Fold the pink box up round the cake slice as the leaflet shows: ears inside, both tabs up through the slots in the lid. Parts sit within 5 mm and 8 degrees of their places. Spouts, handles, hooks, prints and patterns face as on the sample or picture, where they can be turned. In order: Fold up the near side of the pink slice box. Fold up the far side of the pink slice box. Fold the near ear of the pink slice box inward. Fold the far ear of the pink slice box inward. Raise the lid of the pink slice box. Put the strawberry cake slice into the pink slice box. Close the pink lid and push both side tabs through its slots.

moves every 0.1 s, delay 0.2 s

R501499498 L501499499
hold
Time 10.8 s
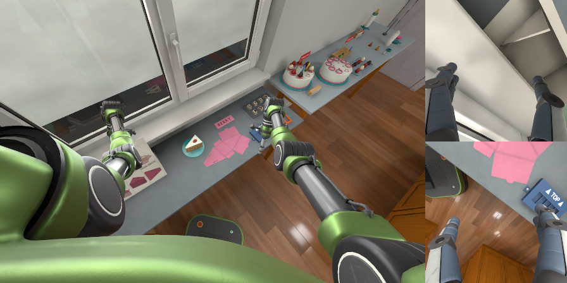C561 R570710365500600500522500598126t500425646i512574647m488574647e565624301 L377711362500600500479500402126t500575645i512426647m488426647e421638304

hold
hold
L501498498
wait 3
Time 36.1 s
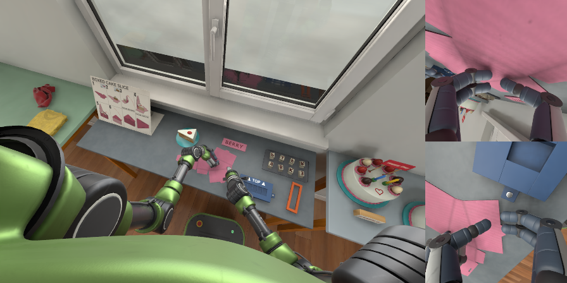C561 R524736318498597525510525404014t500484630i512515631m488515631e564656217 L507740348566574487490526596013t500515629i512486630m488485630e451657264

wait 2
R500502501
R500504502 Lt500512505
R499508502 Li500498504
R500511502 Lt500512506
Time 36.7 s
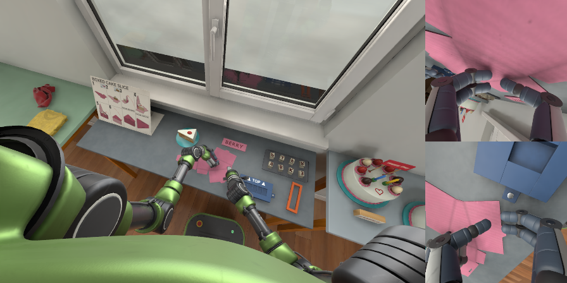C561 R524737318498597525510525404014t500484630i512515631m488515631e564656217 L507740348566574487490526596013t500515629i512486630m488485630e451657264

R500512501
R500511502 Lt500513506
R499508502 Li500497504
hold
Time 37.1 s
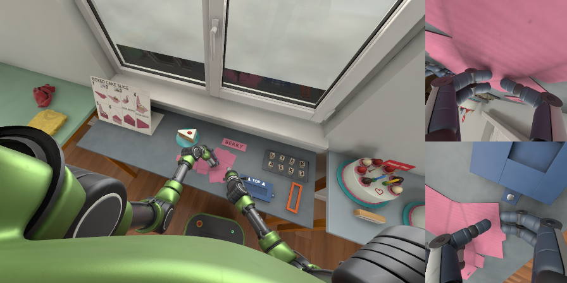C561 R524740319498597524510525404014t500484630i512515631m488515631e564656218 L507740348566574487490526596013t500515629i512486630m488485630e451657264

R500502503
R500502505
R500502507 Lt500514506i500496504
R499502508
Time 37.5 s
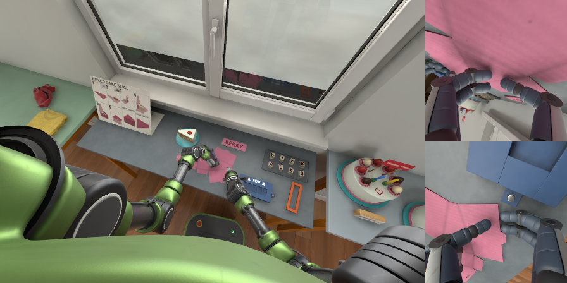C561 R524741319498597524510524404014t500484630i512515631m488515630e563657219 L507740348566574487490526596013t500515629i512486630m488485630e451657264

hold
hold
R500500504503500501500i500498500m500498500 Lt500514506i500495504
R500498504506500501500
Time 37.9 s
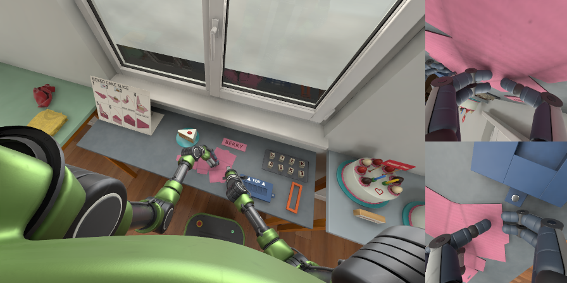C561 R524741321498597524510524403015t500484630i512516631m488517631e562657220 L507740348566574487490525596013t500515629i512486630m488485630e451657264

R500493505511500501500i500497499m500497500 Lt500515506
R500489505514500501500
R499486506515499502500i500496498m500495499
R498485506515499502500i500495498 Lt500515507i500494504
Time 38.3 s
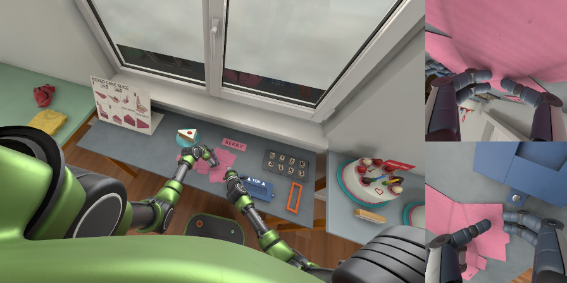C561 R524740321497596529510529405016t500484630i512517632m488518632e563657219 L507740348566574487490525596013t500515629i512486630m488485630e451657264

R497484508512500502500m500494498
R497483511510500501500
R497482515506500501500i500498499m500493497
R496481520i500501500m500491497
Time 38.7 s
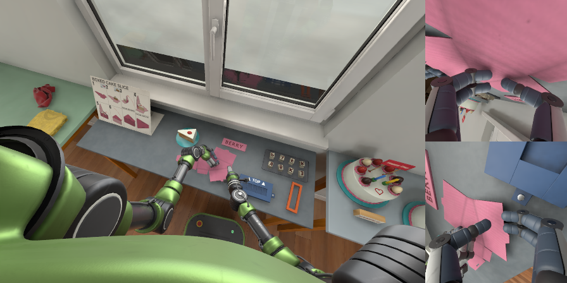C561 R524735322495589545510545411016t500484630i512515631m488518632e566656215 L507740349566574487490525596014t500516629i512485631m488485630e451657264

R496482525500500501500m500491498
R495484528498501500500i500503501 Li500495503
R496490530494501499500i500504503m500493501
R496494531492501499500 Li500496502
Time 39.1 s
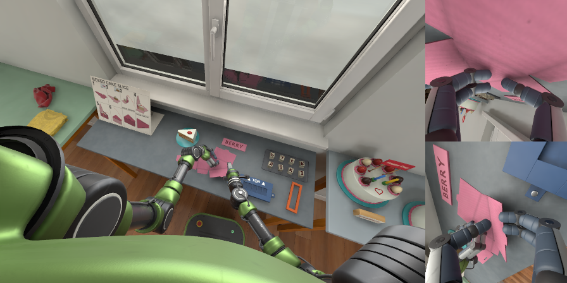C561 R523729327494587549510549413013t500484630i512512628m488516628e566656215 L507740349566574487490525596015t500517630i512484632m488485630e451658265

R497498528491500499500i500506505m500499503
R498500522491500499500m500502505 Lt500513507
R499498514491501499500i500508507m500505506 Li500497502
R500494507491501499500i500501501m500508507 Li500498501
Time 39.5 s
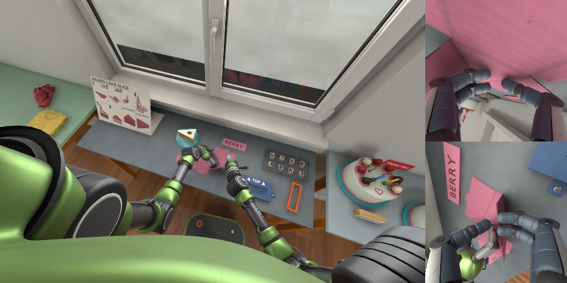C561 R522725335495591542510543410008t500484630i512511627m488507626e561657222 L507740349566574487490525596015t500517629i512483632m488485630e451657264

R502491506490503500500i500499499m500509507 Li500499501
R503492507488506500500i500498498m500509505
R504496511486510502500i500498498m500507503 L500509496i500500501
R505502514485513503500m500505501 L500508496
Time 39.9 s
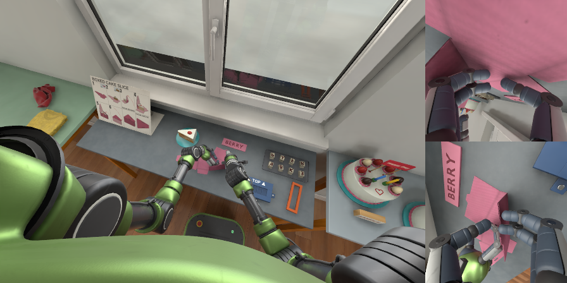C561 R522723338496595532509532406013t500484630i512517632m488511631e559658226 L507740348566574487491525596015t500516629i512482632m488485630e451657264

R507508516485515504500m500499498 L499501493i500501500
R507511517486517504500m500498497 L498495489499499500500i500501500
R508512517486517504500m500497497 L497494482499496500500i500502499
R508512517486518504500 L496496478499494500500t500510503
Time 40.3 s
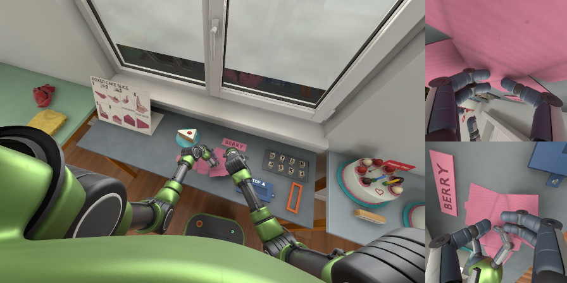C561 R524723341496599516495516401016t500484630i512515631m488518634e555658235 L507739348566574487490525596016t500517630i512483632m488485630e451658263

R508511517486518504500 L495502478499494500500t500504501
R508511516486518504500 L495507481t500498498i500501499
R508512516486517505500 L497511487499498500500t500495498
R508512517486517505500 L499515492t500493497
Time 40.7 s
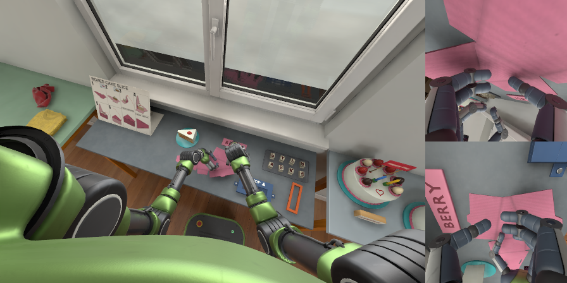C561 R527727346493600500473498404014t500484630i512515630m488515631e551656248 L506737341566574491485525596027t500529635i512484631m488485630e448658253

R508513517486517504500 L500515494t500493498
R508512517486517504500 L499515493t500493498
R509512516487517504500 Lt500495499
R508510515488516504500 Lt500497501
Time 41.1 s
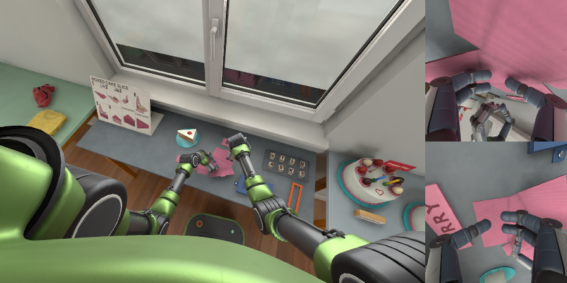C561 R529732352485598485455480413014t500484630i512515630m488515631e548652264 L505739341567574493483524596019t500521630i512485631m488485630e448658253

R506508511490513503500
R504505508493509502500
R503503504496505501500 Lt500501503
Lt500502503i500499503
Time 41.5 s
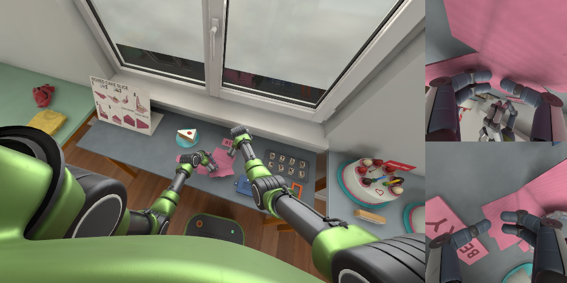C561 R531736357477594474441465427014t500484630i512515630m488515631e547643280 L505740341567574493483525595012t500514628i512485629m488485630e448658253

hold
Lt500503503
Lt500504503i500499503
hold
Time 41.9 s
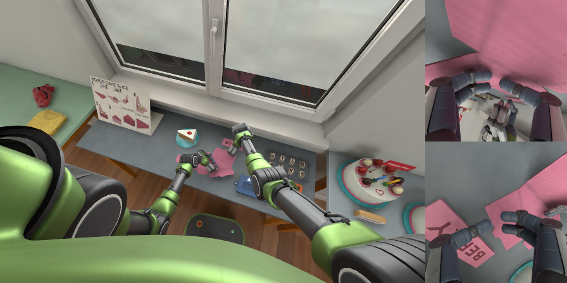C561 R532737358475593472438462432014t500484630i512515630m488515631e548640285 L505740341567574492483525595012t500514628i512485629m488485630e448658253

Lt500504504i500499504
R499499499 Lt500505504i500498504
R499498498
hold
Lt500506504
R500500499 Li500497504
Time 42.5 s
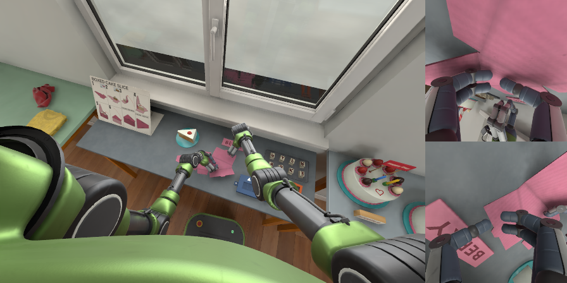C561 R532736358475593472438462431014t500484630i512515630m488515631e548640285 L505740341567574492483525595012t500514629i512486630m488485630e448658253

hold
Lt500507504i500496504
L500500500500500500500
hold
Lt500507504i500495504
hold
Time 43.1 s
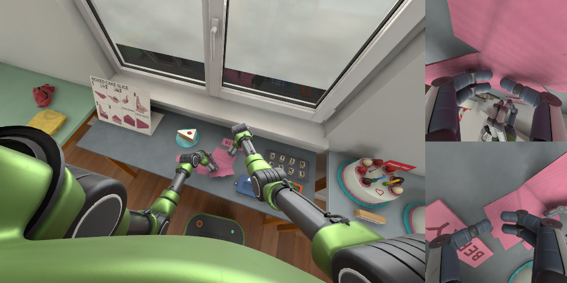C561 R532736358475593472438462431014t500484630i512515630m488515631e548641284 L505740341566574492483525595013t500515630i512486631m488485630e448658253

R500499499 Lt500506502
L501503497i500498501
R501499499 L501507494499500500500i500499500
L501512490i500500499
R501499499 L501513490t500504502
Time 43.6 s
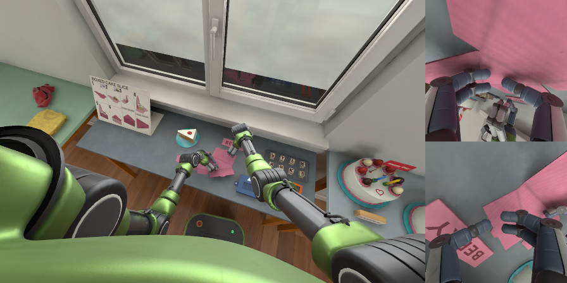C561 R532736358475593472438462431014t500484630i512515630m488515631e548641284 L505739341567574492483525595016t500517630i512483633m488485630e448658253

Li500500499
R501500499 L500512490
Li500501500
Lt500503504i500502500
hold
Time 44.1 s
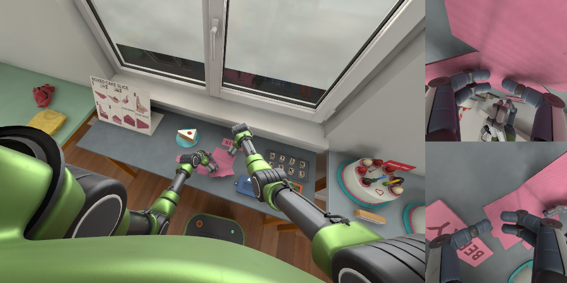C561 R532736358475593472438462431014t500484630i512515630m488515631e548641284 L505740341567574494483524596016t500517629i512483631m488485630e448658253

R500501499 Li500503500
R500503500
R499506500500499500500 Lt500503504
R499509501 Lt500502504i500504499
R499510501500498500500
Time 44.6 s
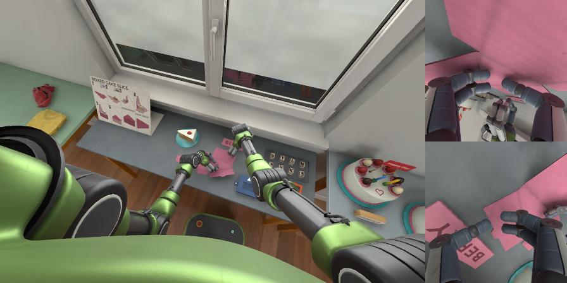C561 R532737358475593472438462431014t500484630i512515630m488515631e548641284 L505740341567574494483524596016t500517629i512483631m488485630e448658253

R499510501 Li500505499
Lt500502504
hold
R499501497
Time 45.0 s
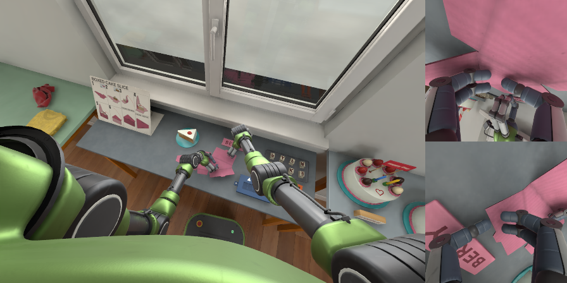C561 R532740358475593471439462430014t500484630i512515630m488515631e547638288 L505740341567574494483524596015t500517629i512484631m488485630e448658253

R498501495
R498501493
R498500493
hold
